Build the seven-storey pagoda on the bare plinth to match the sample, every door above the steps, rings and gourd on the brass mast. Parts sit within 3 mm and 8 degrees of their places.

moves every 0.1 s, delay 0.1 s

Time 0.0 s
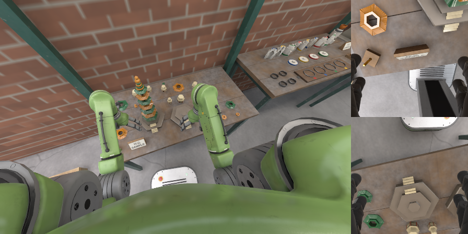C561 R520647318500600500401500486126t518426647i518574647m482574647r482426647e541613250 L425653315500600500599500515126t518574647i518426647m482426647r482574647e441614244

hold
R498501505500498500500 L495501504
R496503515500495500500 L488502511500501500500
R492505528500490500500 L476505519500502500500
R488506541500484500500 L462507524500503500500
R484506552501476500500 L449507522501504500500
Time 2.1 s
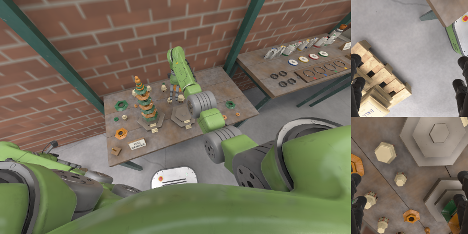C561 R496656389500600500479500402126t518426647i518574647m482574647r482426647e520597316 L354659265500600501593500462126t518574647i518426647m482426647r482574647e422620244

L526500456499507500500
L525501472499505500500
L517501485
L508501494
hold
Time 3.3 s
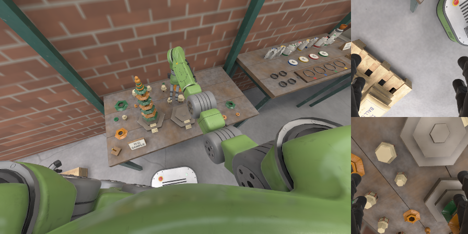C561 R496656389500600500479500402126t518426647i518574647m482574647r482426647e520597316 L364659248500600500589500454126t518574647i518426647m482426647r482574647e436622238

hold
hold
R508504498500494500500t500503500i500497500m500497500r500503500
R516509497500487500500t500509500i500491500m500491500r500509500
R525515495500477500500t500512500i500488500m500488500r500512500
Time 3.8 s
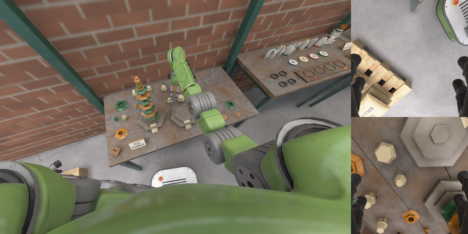C561 R497657389500600500483500401126t518427647i518573647m482573647r482427647e520598315 L365659248500600500589500454126t518574647i518426647m482426647r482574647e437622238

R531518494500467500500t500510500i500489500m500489500r500511500
R532519493500461500500t500507500i500489500m500489500r500511500
R530518494500459500500t500505500i500489500m500489500r500511500
R529518493500459500500t500505500i500489500m500489500r500511500
R529518493500459500500t500506500i500489500m500489500r500511500
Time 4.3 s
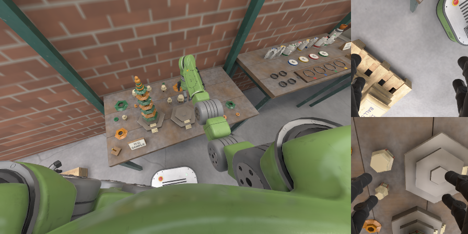C561 R511666386500600500542500409097t518442647i518555647m482555647r482445647e528603311 L365659248500600500589500454126t518574647i518426647m482426647r482574647e436622238

R530519493500459500500t500508500i500489500m500489500r500511500
R531519493500462500500t500508500i500490500m500491500r500509500
R527516493500471500500t500509500i500496500m500496500r500504500
R521512494500481499500t500509500i500497500m500497500r500503500
R512507497500490499500t500498500
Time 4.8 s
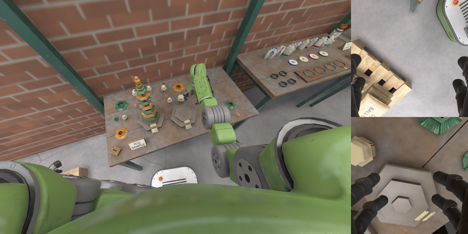C561 R527676383499600500590500457070t518454647i518540647m482540647r482460647e535607306 L365659248500600500589500454126t518574647i518426647m482426647r482574647e436622238

R504502499t500505499i500486498m500486498r500514498
Rt500502500i500499500m500499500r500501500
Rt500504500m500502500r500498500
Rt500502500
Ri500503500
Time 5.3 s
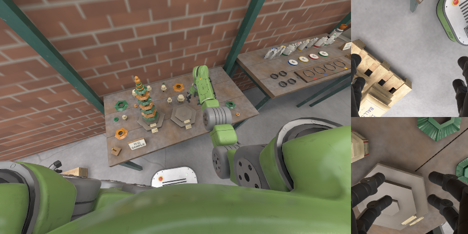C561 R530677382500600500594500465060t518460647i518536647m482536647r482464647e536607306 L365659248500600500589500454126t518574647i518426647m482426647r482574647e436622238

B502497503
Rt500501500 B507489514
R501501500 B514477528
B521465541
R504503502500500501500 B528456552
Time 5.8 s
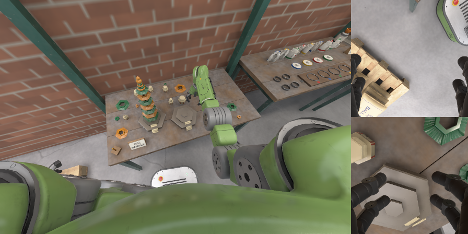C561 R531677383501600500594499465061t518461647i518538647m482538647r482462647e538607307 L365660248501600500589500454126t518574647i518426647m482426647r482574647e438622239

B532451559
B534449562
B533450561
B530454557
B525460549
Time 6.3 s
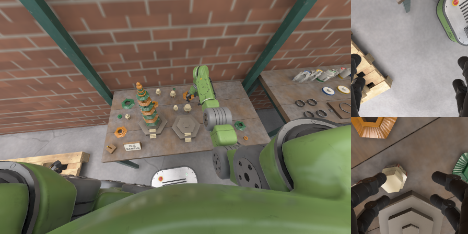C561 R530677382500600500594500465061t518462647i518539647m482538647r482462647e536607306 L364659248500600500589500454126t518574647i518426647m482426647r482574647e436622238

B519469538
B512481524
hold
hold
hold
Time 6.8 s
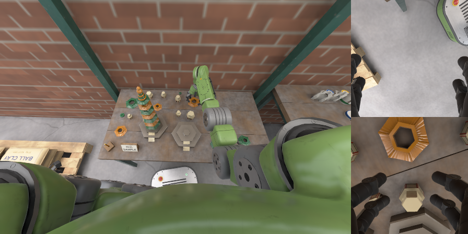C561 R529678382500600500594500465061t518462647i518539647m482538647r482462647e535607305 L364659247500600500589500454126t518574647i518426647m482426647r482574647e435622237

hold
hold
hold
hold
hold
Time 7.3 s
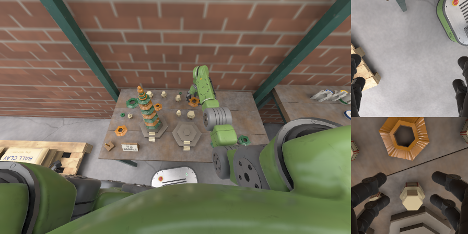C561 R530677382500600500594500465061t518462647i518539647m482538647r482462647e536607305 L364659248500600500589500454126t518574647i518426647m482426647r482574647e436622238

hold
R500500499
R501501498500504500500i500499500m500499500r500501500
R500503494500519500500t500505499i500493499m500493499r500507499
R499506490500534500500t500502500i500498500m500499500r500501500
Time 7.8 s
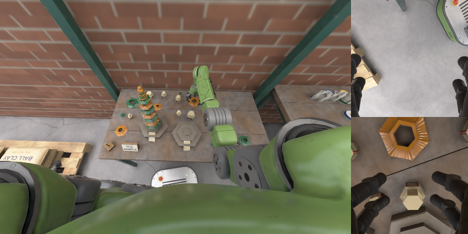C561 R530677382500600500593500463061t518462647i518538647m482538647r482462647e536608305 L365659248500600500589500454126t518574647i518426647m482426647r482574647e436622238

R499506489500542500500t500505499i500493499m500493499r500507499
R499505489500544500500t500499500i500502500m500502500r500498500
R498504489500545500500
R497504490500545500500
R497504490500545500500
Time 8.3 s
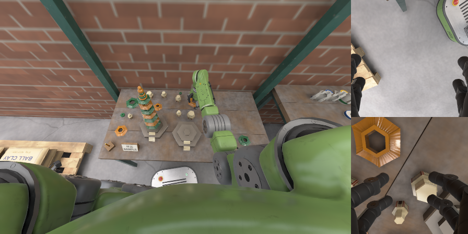C561 R529680377500600500543500410055t518464646i518535646m482535646r482465646e536614300 L365659248500600500589500454126t518574647i518426647m482426647r482574647e436622238

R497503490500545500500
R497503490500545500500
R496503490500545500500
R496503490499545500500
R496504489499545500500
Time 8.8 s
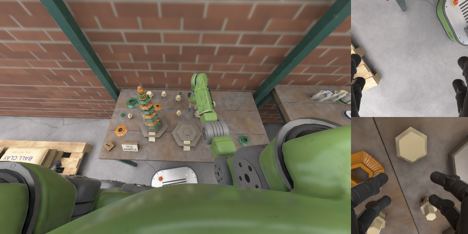C561 R527681372500600501461501408057t518464646i518536646m482536646r482464646e536620295 L365659248500600500589500454126t518574647i518426647m482426647r482574647e436622238

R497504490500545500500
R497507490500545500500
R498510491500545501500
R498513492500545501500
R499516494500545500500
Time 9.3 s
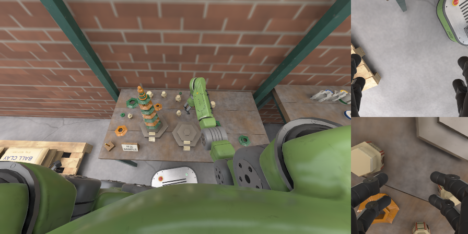C561 R525685366500600500405500467057t518464646i518536646m482536646r482464646e536625290 L365659248500600500589500454126t518574647i518426647m482426647r482574647e436622238

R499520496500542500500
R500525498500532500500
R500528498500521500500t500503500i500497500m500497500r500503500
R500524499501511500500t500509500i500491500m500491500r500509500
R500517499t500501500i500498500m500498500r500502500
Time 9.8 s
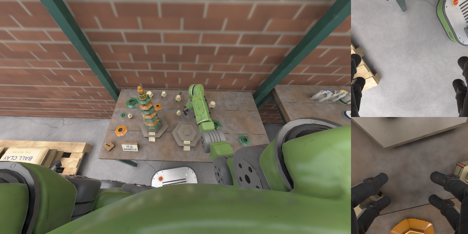C561 R525696365500600499405500532056t518464646i518536646m482536646r482464646e536630289 L365659248500600500589500454126t518574647i518426647m482426647r482574647e436622238

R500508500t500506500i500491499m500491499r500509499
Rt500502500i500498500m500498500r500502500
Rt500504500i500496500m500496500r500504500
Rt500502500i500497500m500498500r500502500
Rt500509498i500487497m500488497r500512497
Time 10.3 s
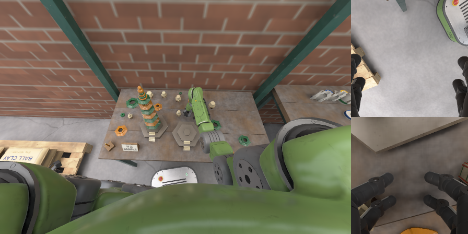C561 R525701365500600500406500535041t518472646i518528646m482528646r482472646e536631289 L365659248500600500589500454126t518574647i518426647m482426647r482574647e436622238

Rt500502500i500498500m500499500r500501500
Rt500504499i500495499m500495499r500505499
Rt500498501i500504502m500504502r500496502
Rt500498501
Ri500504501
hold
